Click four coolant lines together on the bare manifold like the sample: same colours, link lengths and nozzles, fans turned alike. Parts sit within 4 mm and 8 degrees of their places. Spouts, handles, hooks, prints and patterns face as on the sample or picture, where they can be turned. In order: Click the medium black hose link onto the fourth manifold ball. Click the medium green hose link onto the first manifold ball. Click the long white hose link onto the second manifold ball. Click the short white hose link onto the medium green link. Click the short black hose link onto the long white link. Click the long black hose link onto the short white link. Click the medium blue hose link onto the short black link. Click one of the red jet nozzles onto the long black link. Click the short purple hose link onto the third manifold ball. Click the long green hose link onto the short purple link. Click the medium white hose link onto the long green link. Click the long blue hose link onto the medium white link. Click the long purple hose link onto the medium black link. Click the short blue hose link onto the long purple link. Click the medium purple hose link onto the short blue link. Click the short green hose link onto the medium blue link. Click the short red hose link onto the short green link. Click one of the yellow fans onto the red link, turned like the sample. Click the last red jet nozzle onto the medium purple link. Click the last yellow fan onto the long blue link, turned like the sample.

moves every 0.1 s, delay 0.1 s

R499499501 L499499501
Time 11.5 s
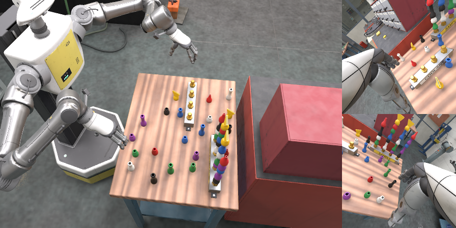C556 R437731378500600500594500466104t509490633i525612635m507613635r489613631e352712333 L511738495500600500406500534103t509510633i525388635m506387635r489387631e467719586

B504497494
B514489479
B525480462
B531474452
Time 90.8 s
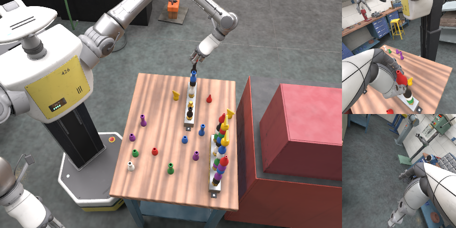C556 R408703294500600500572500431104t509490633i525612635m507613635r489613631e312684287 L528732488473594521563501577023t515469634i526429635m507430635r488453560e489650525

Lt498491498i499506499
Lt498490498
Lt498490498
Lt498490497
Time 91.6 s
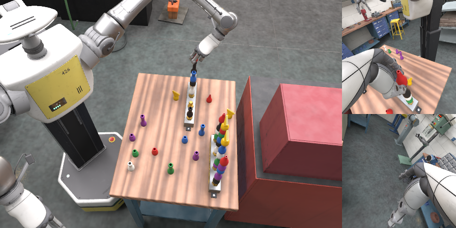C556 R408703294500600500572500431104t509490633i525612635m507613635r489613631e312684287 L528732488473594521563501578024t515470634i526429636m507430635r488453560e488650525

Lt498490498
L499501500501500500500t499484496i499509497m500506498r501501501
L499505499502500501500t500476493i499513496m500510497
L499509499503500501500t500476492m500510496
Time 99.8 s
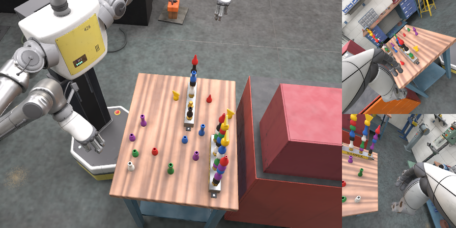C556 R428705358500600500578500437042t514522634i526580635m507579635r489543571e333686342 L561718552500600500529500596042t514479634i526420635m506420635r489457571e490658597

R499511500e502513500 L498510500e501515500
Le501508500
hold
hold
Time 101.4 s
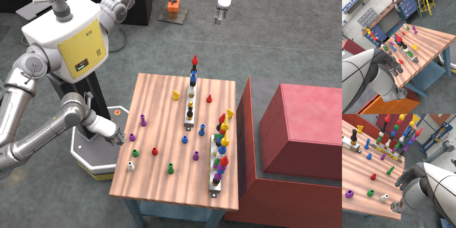C556 R438742383499600500595501468042t514522634i526580635m507579635r489543571e343711342 L561723552500600500529500596042t514479634i526420635m506420635r489457571e490663597

R511544534500486499500
R510544535501485499500
R510544534501486499500
R510544533500486500500
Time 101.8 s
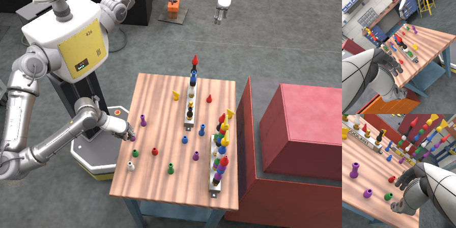C556 R443761397500600500599500489042t514522634i526580635m507579635r489543571e350726346 L561723552500600500529500596042t514479634i526420635m506420635r489457571e490663597

R509541529500487500500e513532514
R508536525500489499500
R505528518501492499500 L497499500
R503519511500494499500
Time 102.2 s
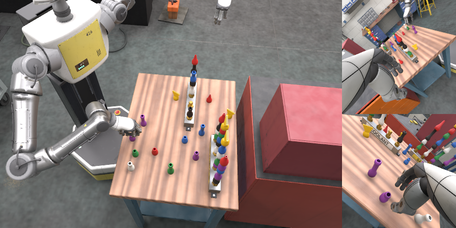C556 R447778409500600500600500506042t514522634i526580635m507579635r489543571e355739351 L561723552500600500529500596042t514479634i526420635m506420635r489457571e490663597

R501510505
hold
R499499500501500500500
hold
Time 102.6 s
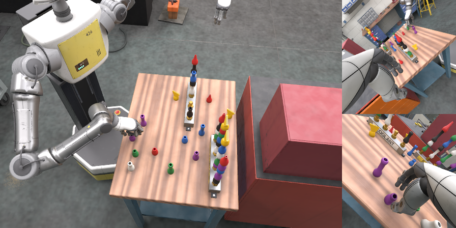C556 R448781411500600500600500510042t514522634i526580635m507579635r489543571e356742353 L561723552500600500529500596042t514479634i526420635m506420635r489457571e490663597

hold
hold
hold
R499510499
R499521499
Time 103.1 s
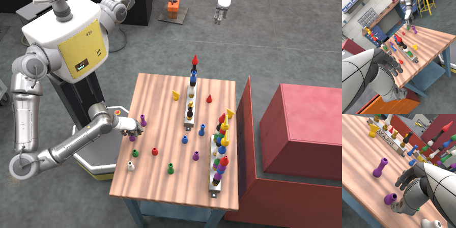C556 R448782411500600500600500510042t514522634i526580635m507579635r489543571e356742353 L561723552500600500529500596042t514479634i526420635m506420635r489457571e490663597

R499525499
R498522500t500503500m500498500
R498515499t501506500i500496501m500495500
R499507500m500495500
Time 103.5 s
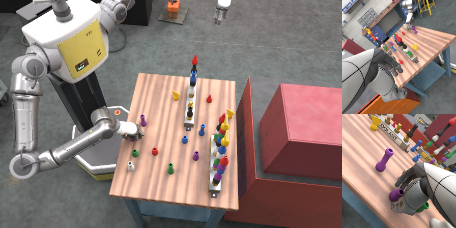C556 R448791411500600500599500510040t514523634i526580635m507578635r489543571e353745355 L561723552500600500529500596042t514479634i526420635m506420635r489457571e490663597

R499502500t501505500i500496500m500495500
Rt501504500i500494500m500495500
Ri500494500m500495500
Rt501503500i500495500m500495500
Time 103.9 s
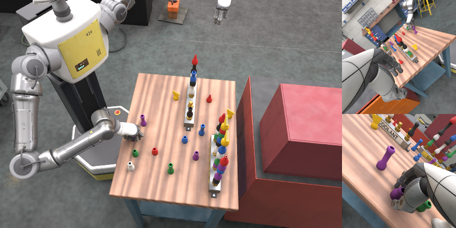C556 R448793411500600500600500510028t515529634i526574636m507572636r489543571e353746355 L561723552500600500529500596042t514479634i526420635m506420635r489457571e490663597

Rt500499500i499494500m500500499
Rt500503499i499498499m500498499
Rt501509498i499496499m500496498r500500498
Rt501515496i499495498m499493498r500500497
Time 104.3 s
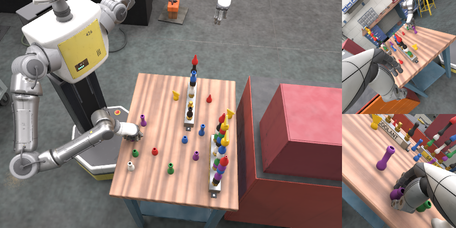C556 R448793411500600500600500510026t515528634i526570636m507570635r489543571e353746355 L561723552500600500529500596042t514479634i526420635m506420635r489457571e490663597

Rt501511498i500495499m499495499r500500497
R500498500t501510498r500500497
R504490503t500509498r500500497
R510481506t500510498m500495498r500500497e518500501
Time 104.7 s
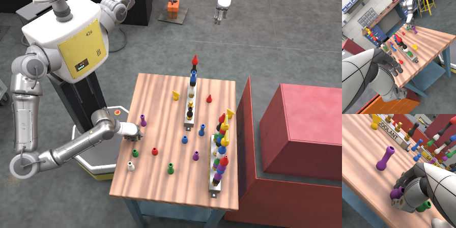C556 R448792411500600500600500510024t515530634i526570636m506570635r489543567e353746355 L561723552500600500529500596042t514479634i526420635m506420635r489457571e490663597

R520475512t500510498r500500497
R530472518t500510498r500501497
R537473522t500510497r500501497
R541474524t500510497e560499513
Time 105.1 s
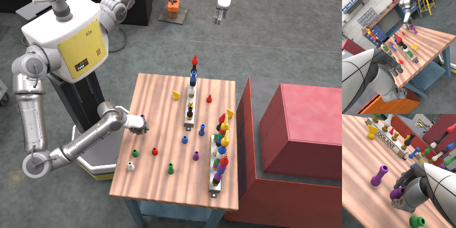C556 R458782416500600500600500510024t515530634i526570636m507570635r489544563e365746356 L561723552500600500529500596042t514479634i526420635m506420635r489457571e490663597

R542476525t500511497r500501498e559498517
R542477525t500511497e557495519
R543479525t500511497i499494498m500495498r500501499e554492521
R544481525t500512497m500494498r500502499e552491523
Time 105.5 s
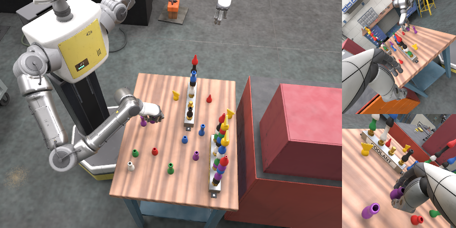C556 R476773427499600500600501510024t515530634i526570636m507570635r489545561e390744362 L561723552500600500529500596042t514479634i526420635m506420635r489457571e489662597

R544482526t500514497i498493498e549489525
R544484526t500514496m500493497e546488527
R545485526t500514496e544484527
R545488526t500514496i499493498e544474524
